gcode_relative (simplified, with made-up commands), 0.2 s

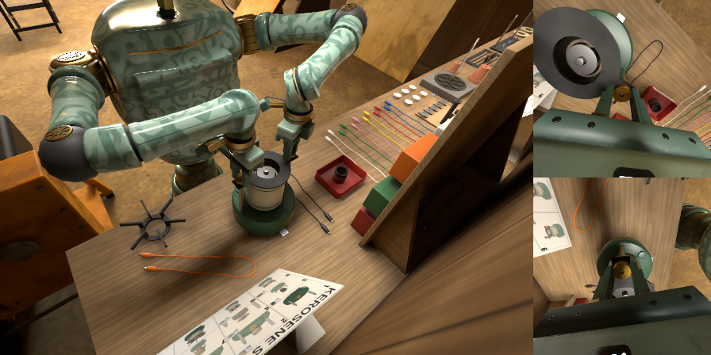R 424 -31 217, 0 0 -100, -99 -13 0, 28. L 425 132 218, 0 0 -100, -36 93 0, 29. Base. Camera 782 -258 746, -47 41 -78, 60 80 6

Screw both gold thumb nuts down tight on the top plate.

T1 G91 G1 X0.3 Y0.1 Z-0.1 A0.0 B0.0 C-22.7 S18.7
T2 G91 G1 X-0.3 Y0.4 Z-0.2 A0.1 B0.1 C-22.8 S18.9
